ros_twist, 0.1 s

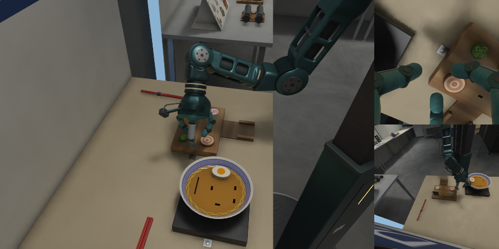R 182 369 120, -1 1 -100, 81 -58 -1, 43, tips 0 -30 152, 26 15 152, -26 15 153. Base. Camera -349 635 729, 66 -30 -69, -43 -90 -2

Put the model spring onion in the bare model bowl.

twist: {linear: {x: 0.197, y: 0.016, z: -0.099}, angular: {x: -0.01, y: 0.00, z: 0.31}}
gripper: {position: 0.043}
thumb: {thumb_x: 0.000, thumb_y: 0.000, thumb_z: 0.000}
index: {index_x: 0.000, index_y: 0.000, index_z: 0.000}
middle: {middle_x: 0.000, middle_y: 0.000, middle_z: 0.000}
cmd_vel: {linear: {x: 0.000, y: 0.000}, angular: {z: 0.00}}
